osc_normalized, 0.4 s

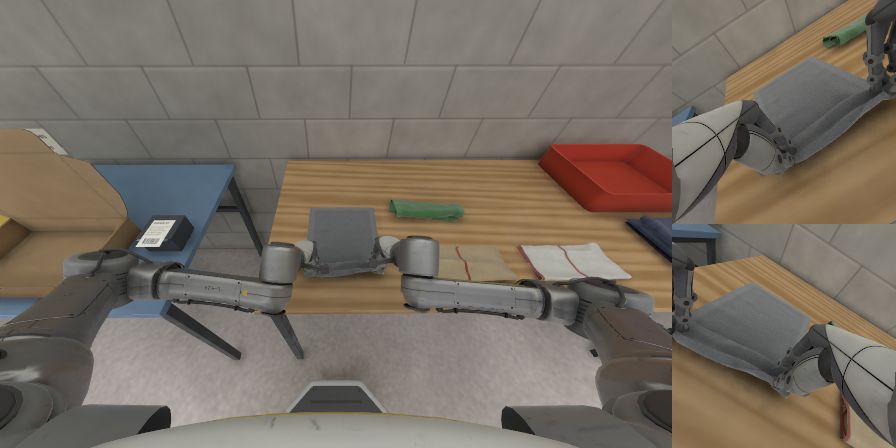R 485 -120 54, -5 14 -99, 100 3 -4, 0, tips 17 44 135, 26 59 137, 7 58 135, -11 51 132. L 478 66 42, -4 -14 -99, -100 4 4, 0, tips 17 -40 135, 26 -53 136, 8 -57 137, -11 -52 132. Base. Head 0 49. Camera 133 0 644, 66 0 -75, 0 -100 0

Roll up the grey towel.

[-0.003, -0.002, 0.038, -0.009, 0.338, 0.049, 1.00, 0.000, 0.007, 0.000, 0.000, 0.000, 0.000, 0.000, 0.000, 0.000, 0.000, 0.000, 0.000, -0.005, 0.002, 0.061, 0.010, 0.345, -0.045, 1.00, 0.012, -0.082, -0.054, -0.015, 0.045, -0.027, -0.005, 0.027, -0.016, 0.000, 0.000, 0.000, 0.000, 0.000, 0.000, 0.000, 0.000]
